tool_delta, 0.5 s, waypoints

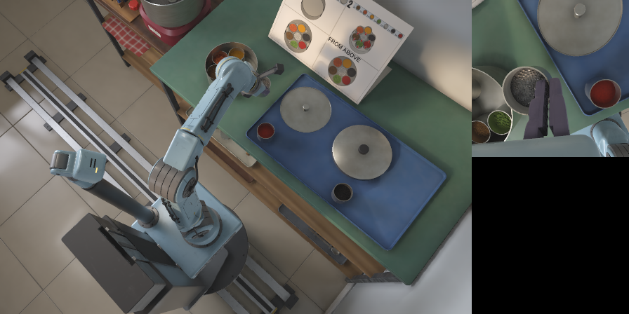R 30 1033 582, 46 86 22, 46 -2 -89, 3. Base. Camera 1166, -6 94 33, 100 6 0

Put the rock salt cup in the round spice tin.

R479362499515500475497 B500500500
